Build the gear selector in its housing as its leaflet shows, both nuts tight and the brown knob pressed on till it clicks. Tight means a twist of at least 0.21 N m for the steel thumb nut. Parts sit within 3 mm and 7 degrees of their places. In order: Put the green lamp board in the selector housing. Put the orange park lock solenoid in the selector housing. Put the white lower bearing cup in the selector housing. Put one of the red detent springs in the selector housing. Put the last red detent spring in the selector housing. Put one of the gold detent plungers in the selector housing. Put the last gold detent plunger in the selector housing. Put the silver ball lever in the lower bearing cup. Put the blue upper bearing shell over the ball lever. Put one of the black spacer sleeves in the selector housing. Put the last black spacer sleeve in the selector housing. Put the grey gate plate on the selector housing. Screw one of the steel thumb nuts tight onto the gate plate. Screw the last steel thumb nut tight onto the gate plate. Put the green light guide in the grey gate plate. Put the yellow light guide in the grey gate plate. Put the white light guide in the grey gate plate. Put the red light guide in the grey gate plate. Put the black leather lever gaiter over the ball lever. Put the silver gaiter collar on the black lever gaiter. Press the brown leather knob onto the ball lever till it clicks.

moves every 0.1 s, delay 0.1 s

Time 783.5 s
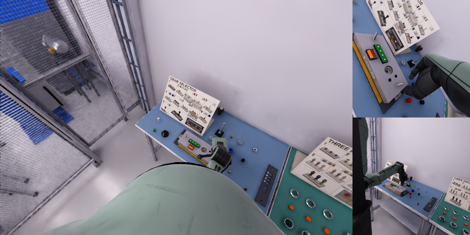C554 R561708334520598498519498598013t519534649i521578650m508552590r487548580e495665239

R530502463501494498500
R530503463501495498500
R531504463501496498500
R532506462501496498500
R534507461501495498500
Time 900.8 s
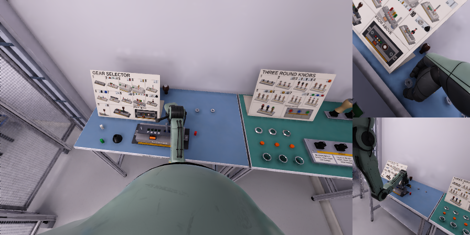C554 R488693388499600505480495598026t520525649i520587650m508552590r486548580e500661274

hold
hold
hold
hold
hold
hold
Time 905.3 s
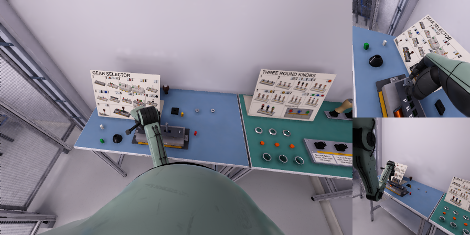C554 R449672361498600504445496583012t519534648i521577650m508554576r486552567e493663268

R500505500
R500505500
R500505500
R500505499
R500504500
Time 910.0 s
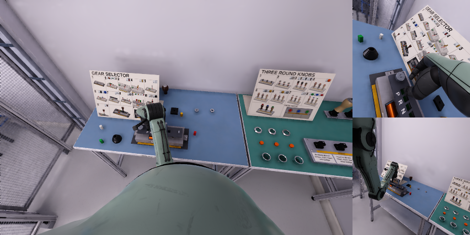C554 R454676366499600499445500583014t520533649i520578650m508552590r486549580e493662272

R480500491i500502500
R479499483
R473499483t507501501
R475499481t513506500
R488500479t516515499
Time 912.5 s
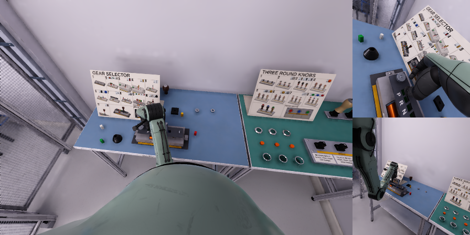C554 R455676366500600500445500583015t520532648i521579650m508553590r486549580e494662271

R498500501
R491500508
R484500511
R480500499
R478500486
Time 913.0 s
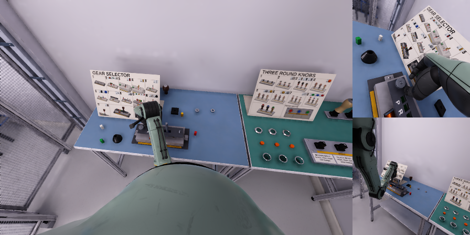C554 R450676368500600499445501583015t519532648i521579650m508553590r486549580e492661274

R475499482
R473499482t512503501
R482500480t516512501
R496500479t513517499
R512501480t503505499
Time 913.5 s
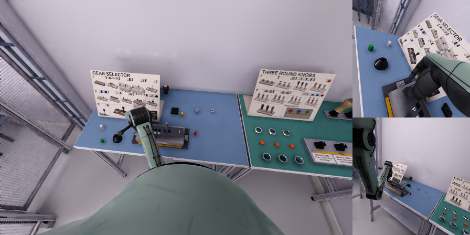C554 R441676359500600500445500583015t521532649i521579650m508553590r486549580e491662270

R521500485t499500500
R523500500t496498500
R521500514t497498500
R526501519
R533501521
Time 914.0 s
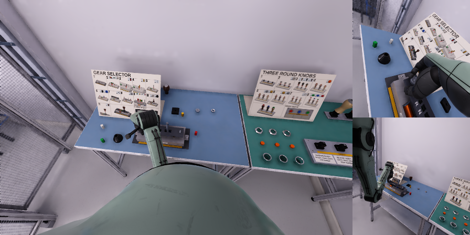C554 R450676357499600500443500582017t520533648i523586651m507553590r486549580e496663265

R524501522i497488498
R503499521i499490498
R484499519
R476500514i500499500
R478501500i500501500
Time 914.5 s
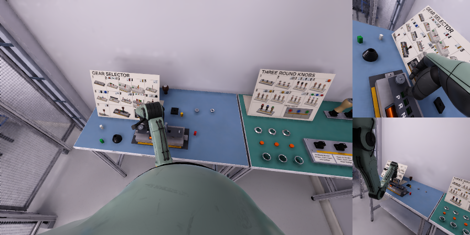C554 R453676368500600499445501583014t520533648i521578649m508552590r486549580e494661273

R480500486
R477499482
R472499481t512502501
R480500479t516510501
R496500479t514517499
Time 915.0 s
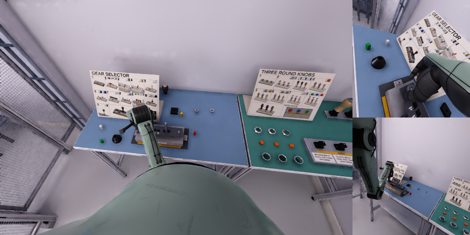C554 R441676361500600500444500583022t517525649i521579649m508553590r486549580e490662271

R513500480t503505500i500501501
R522499486t498500500
R523500500t496498500
R521501514t497498500
R526501519
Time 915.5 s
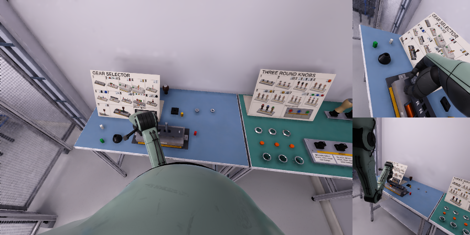C554 R448676355499600500444500583015t520533649i523581651m507553590r486549580e494664264

R533501520i497496499
R522501520i499486498
R501499521i499490498
R483500519i499497499
R477501514i500501500
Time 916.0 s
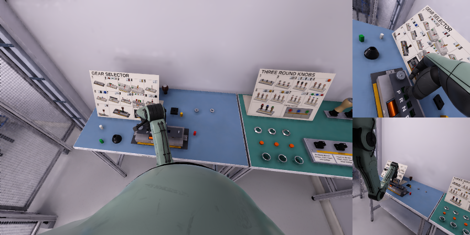C554 R454676366499600499445500583014t520532649i521577650m508552590r486549580e493662271

R479500500
R480499486
R476499482
R473499482t511502500
R480499479t516510500i499501500
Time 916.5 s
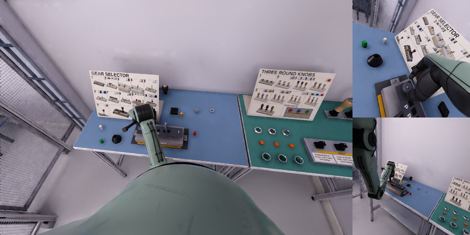C554 R443676363500600499445501583027t507520649i521579650m508553590r486549580e489661272

R494500480t514517498
R504501488t503505499
Rt498500500
Rt496498501
R499500500
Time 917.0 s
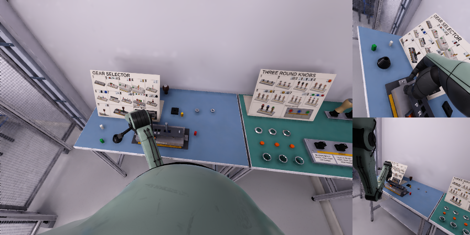C554 R441676357500600500445500583013t522534648i520579650m508553590r486549580e491663267

R501500499
R510500492
R518500489
R521500500
R521500514
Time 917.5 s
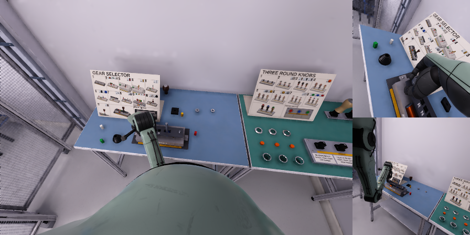C554 R446676354500600500445500583015t520533649i520580650m508553590r486549580e493663264

R527501519
R533501521i498497500
R522501520i499486498
R502499521i500490498
R484500520i499497499
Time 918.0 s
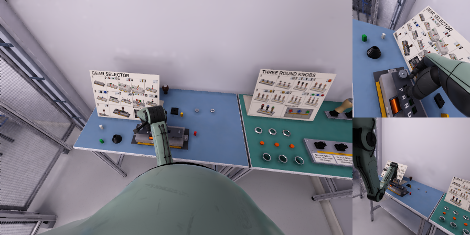C554 R455676363499600499445500583015t520533649i521579650m507552590r486549580e493663268

R477500514i500501500
R479500500
R480499486
R476499482
R473499482500498501500t511501500
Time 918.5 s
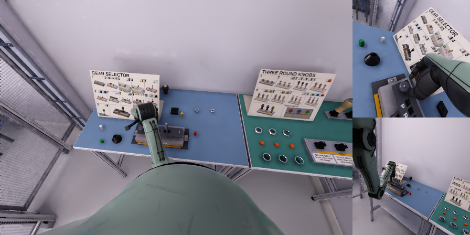C555 R446676365500600500445501583017t507530648i521579650m508553590r486549580e490661272

R484500480500494501500t516507500
R500500480500491501500t523513501
R515499496500494500500t514513499
R521495509t503502500
R513488509t498498500
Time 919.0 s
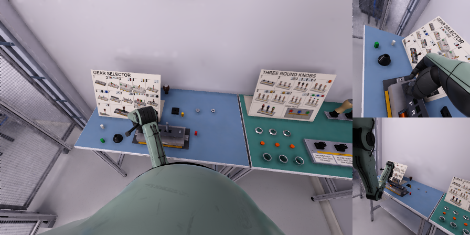C554 R447675360500600500437500577012t524535648i521579650m508553590r486549580e493662269

R502485503t495497500
R498489500
hold
hold
hold
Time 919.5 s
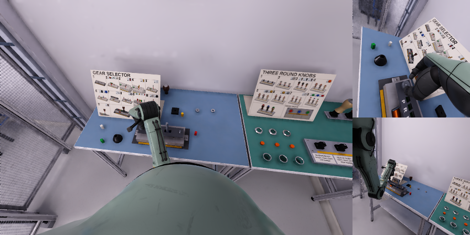C554 R448670361500600500437500577015t520532648i521579650m508553590r486549580e492661273

hold
hold
R499500499t499499501i500504501m500500501
Rt499488503i500516503m500502515
Rt500475503i504529503m499514539
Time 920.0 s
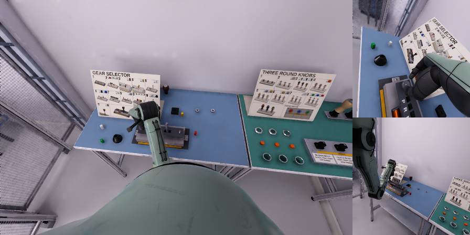C554 R448671361500600500437500577017t520531649i521581650m508553591r486549580e492661273

Rt500463499i508537499m499549554
Rt501470497i508527497m501562542
Rt500478496i506517496m502555520
Ri503507498m502530503
Rm501514500
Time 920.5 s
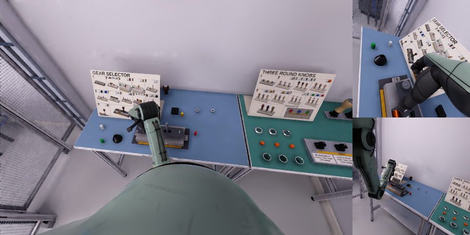C554 R448671361500600500437500577112t520489648i530623650m508617650r486549580e492661273

hold
Rm500502500
Rt500507501i500495501m500497500
R500502500t500510502i500492501m500494500
R500504500t500512501i500490501m500491500
R500504500t500511500i500490500m500490500
